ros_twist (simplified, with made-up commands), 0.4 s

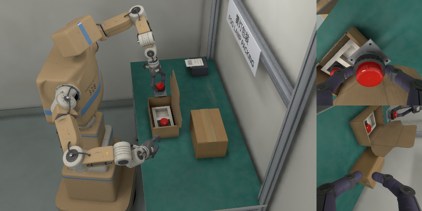R 467 -334 1037, 35 79 -50, 19 47 86, 16, tips 0 -20 144, 0 12 143. L 430 157 965, 22 -11 -97, 47 89 0, 53, tips 0 36 146, 0 -34 146. Base. Camera 576 -1430 2340, -7 72 -69, 100 9 -1

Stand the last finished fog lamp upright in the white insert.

right_twist: {linear: {x: 0.023, y: 0.092, z: -0.002}, angular: {x: -0.59, y: -0.67, z: 0.86}}
right_gripper: {position: 0.026}
right_thumb: {thumb_x: 0.000, thumb_y: -0.022, thumb_z: 0.010}
right_index: {index_x: 0.000, index_y: 0.045, index_z: 0.018}
left_twist: {linear: {x: 0.028, y: -0.164, z: -0.065}, angular: {x: 0.01, y: 0.02, z: 0.00}}
left_gripper: {position: 0.039}
left_thumb: {thumb_x: 0.000, thumb_y: 0.000, thumb_z: 0.000}
left_index: {index_x: 0.000, index_y: 0.000, index_z: 0.000}
cmd_vel: {linear: {x: 0.000, y: 0.000}, angular: {z: 0.000}}
